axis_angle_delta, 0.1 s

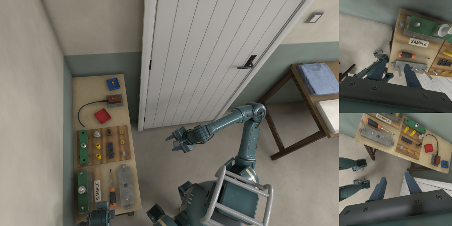R 370 -34 283, 34 33 -88, 93 2 36, 50. L 299 378 179, 9 -8 -99, 88 -46 12, 48. Base. Camera 183 316 1307, 28 -38 -88, -61 -78 15

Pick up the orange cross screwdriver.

right position: -0.6 0.3 0.6; rotation: 0.57 0.12 -0.81 12.2
left position: 2.4 -2.4 -0.5; rotation: 0.08 -0.12 -0.99 21.5
